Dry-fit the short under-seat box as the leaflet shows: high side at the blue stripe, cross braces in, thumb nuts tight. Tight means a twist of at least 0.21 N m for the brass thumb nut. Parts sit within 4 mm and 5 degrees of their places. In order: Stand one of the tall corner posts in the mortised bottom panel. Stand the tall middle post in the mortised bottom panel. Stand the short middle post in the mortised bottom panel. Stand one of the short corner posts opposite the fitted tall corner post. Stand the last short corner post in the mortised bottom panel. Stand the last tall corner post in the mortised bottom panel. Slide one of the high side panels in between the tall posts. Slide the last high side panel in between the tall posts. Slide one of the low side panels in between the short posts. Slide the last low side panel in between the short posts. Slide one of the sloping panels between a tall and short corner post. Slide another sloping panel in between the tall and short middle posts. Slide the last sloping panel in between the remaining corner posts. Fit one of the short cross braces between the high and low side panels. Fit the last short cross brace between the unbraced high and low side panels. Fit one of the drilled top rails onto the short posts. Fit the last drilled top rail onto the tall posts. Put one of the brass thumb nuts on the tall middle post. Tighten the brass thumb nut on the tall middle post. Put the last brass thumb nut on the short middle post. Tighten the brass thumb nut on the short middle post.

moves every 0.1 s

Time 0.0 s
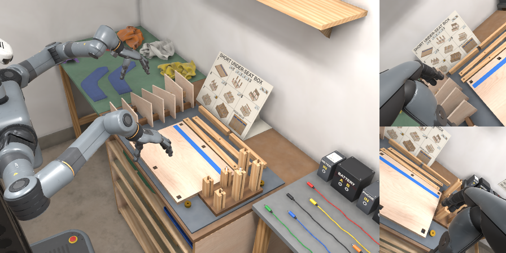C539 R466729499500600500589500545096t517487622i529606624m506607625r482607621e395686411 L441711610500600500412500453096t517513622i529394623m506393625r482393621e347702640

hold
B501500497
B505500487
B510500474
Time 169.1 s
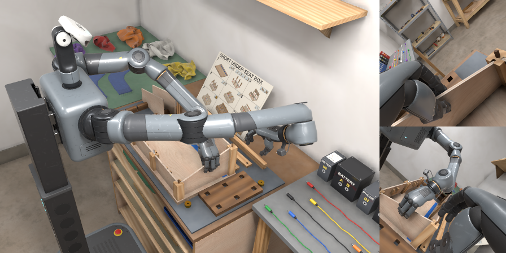C539 R561724503479595523436469570046t517516623i526578625m506578625r487540566e503678474 L518767520502600494458506591000t517463623i524446625m506447624r487450620e448689599

L498506500
L498507500501500501500
hold
hold
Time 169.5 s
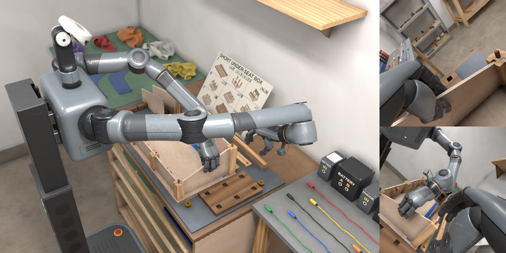C539 R560724503479595523436469570046t517516623i526578625m506578625r487540566e503678474 L518768520501600495458506590000t517463623i524446625m506448623r487450620e448689598

L499505500t502485495i499511495m500503499r500502499
L498503500t501500500i500501500m500501500r500501500
L498502500500500501500t500501500i500499500m500499500r500499500
Lt500501500i500498500m500498500r500498500
L499498500t500501500i500498500m500497500r500497500
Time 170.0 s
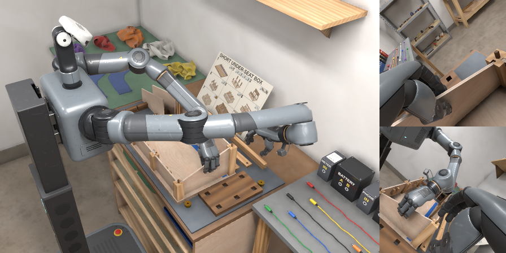C539 R561724503479595523436469570046t517516623i526578625m506578625r487540566e503678474 L518768520500600495458505591004t517466623i524444625m506446624r487449621e448689598

L500492500t500502500i500497500m500497500r500497500
L500483500t500508500i501489500m500491500r499489500
L499477501t500509500i501489499m500489500r499491500
L499471501t500506500i501492499r499492500
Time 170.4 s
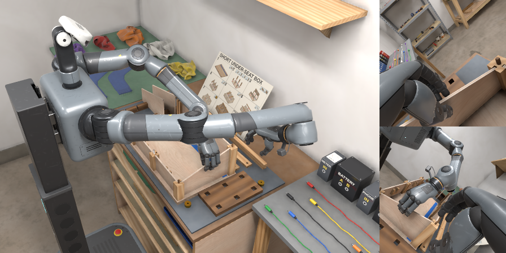C539 R561724503479595523436469570046t517516623i526578625m506578625r487540566e503678474 L518762520501600495458505591018t517471623i525435625m506438624r486440621e448684599

L499469503500501500500m500495501r499493500
L494472513500505500500
L487477525500509500500
L482485537500512500500
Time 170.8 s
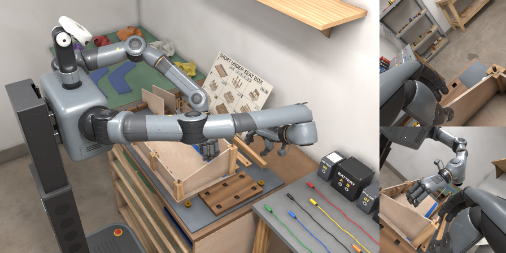C539 R561724502479595523436469570046t517516623i526578625m506578625r487540566e503678474 L515750525501600495464505593025t517474623i525432624m506433625r486433621e445677605

L478493545500514500500
L475499549501516500500i500501500
L475501549501517500500
L475502549501517500500
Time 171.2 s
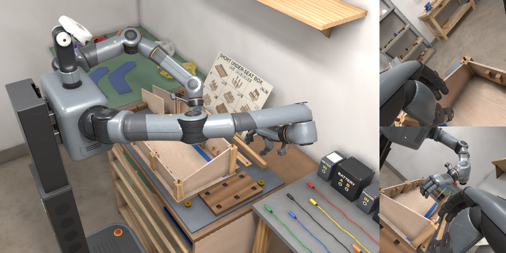C539 R561724503479595523436469570046t517516623i526578625m506578625r487540566e504678474 L505748545501600496486505599024t517474623i525433624m506433625r486433621e438677621

L475502550501517500500
L475502551500518500500
L474502551500518500500
L474502550501517500500
